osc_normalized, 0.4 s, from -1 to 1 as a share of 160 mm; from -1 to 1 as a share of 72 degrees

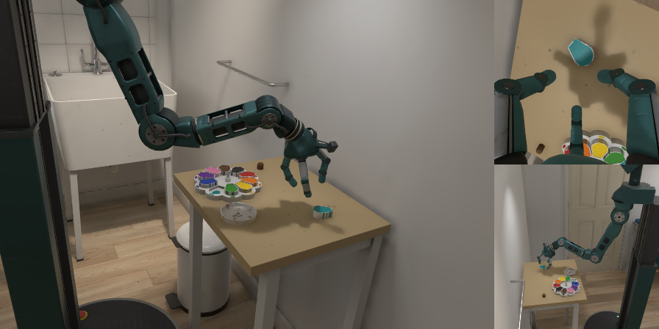R 578 -110 879, 28 -6 -96, -96 -11 -28, 69, tips 0 -42 152, 37 21 153, -38 22 153. Base. Camera 127 -958 1344, 28 87 -41, 96 -28 7

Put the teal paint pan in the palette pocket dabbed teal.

[0.146, -0.193, -0.176, 0.055, 0.191, -0.093, 0.08, 0.000, 0.000, 0.000, 0.000, 0.000, 0.000, 0.000, 0.000, 0.000, 0.000, 0.000, 0.000]
